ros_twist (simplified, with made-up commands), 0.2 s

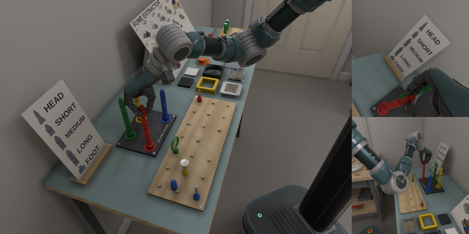R 561 -259 997, 0 -1 -100, 94 -34 0, 10, tips 14 33 124, 23 57 126, 6 59 125, -10 43 56, -22 42 51. Base. Camera 639 293 1487, -22 -69 -69, -93 36 -7

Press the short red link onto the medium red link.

twist: {linear: {x: 0.008, y: 0.009, z: -0.029}, angular: {x: 0.00, y: 0.00, z: 0.00}}
gripper: {position: 0.000}
thumb: {thumb_x: 0.011, thumb_y: 0.055, thumb_z: -0.034}
index: {index_x: -0.003, index_y: -0.029, index_z: -0.015}
middle: {middle_x: 0.000, middle_y: -0.029, middle_z: -0.019}
ring: {ring_x: 0.000, ring_y: 0.000, ring_z: 0.000}
little: {little_x: 0.000, little_y: 0.000, little_z: 0.000}
cmd_vel: {linear: {x: 0.000, y: 0.000}, angular: {z: 0.00}}
